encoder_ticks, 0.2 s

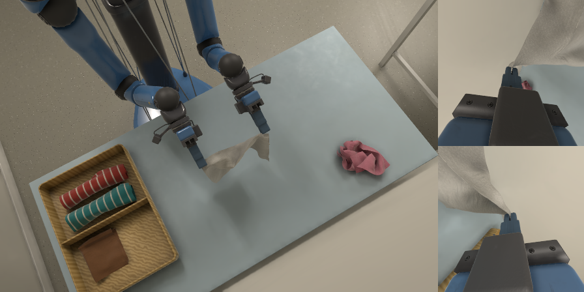R joints -23 17 118 -22 -73 -71, 643 -59 309, 91 1 -42, 42 -4 91, 2. L joints -9 16 124 -10 -75 -83, 645 167 319, 90 3 -43, -43 -1 -90, 2. Torso joints 674. Base. Camera 932 -107 1318, -29 12 -95, 49 87 -4
1784,2247,3392,1802,1212,1239,2,1949,2225,3456,1935,1191,1103,2,674,0,0,2048

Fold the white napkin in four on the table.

1781,2259,3398,1799,1180,1206,0,1967,2218,3459,1969,1193,1080,3,674,0,0,2048
